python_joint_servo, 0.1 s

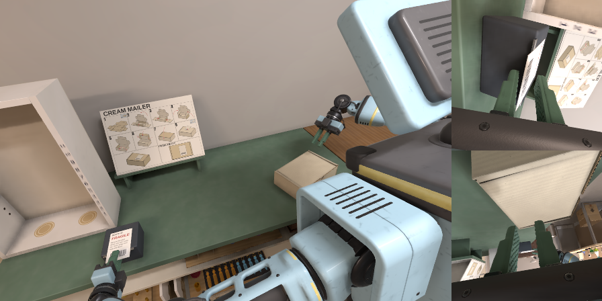R joints 85 33 -64 65 -68 85 102, 562 -156 158, -18 69 -70, -97 -25 1, 22. L joints 4 79 -24 49 -154 -50 147, 408 754 80, 96 -11 -27, 27 -5 96, 22. Torso joints 476. Base. Camera -96 500 753, 78 -25 -58, -36 -93 -8
right.servo_j([1.491, 0.584, -1.111, 1.143, -1.186, 1.480, 1.789])
right.gripper.move(0.022)
left.servo_j([0.076, 1.372, -0.412, 0.863, -2.696, -0.865, 2.559])
left.gripper.move(0.022)
torso.move(0.476)
base.move(0.000, 0.000, 0.000)

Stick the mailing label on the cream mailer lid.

right.servo_j([1.491, 0.584, -1.111, 1.142, -1.186, 1.480, 1.788])
left.servo_j([0.077, 1.372, -0.413, 0.863, -2.697, -0.865, 2.559])
left.gripper.move(0.000)
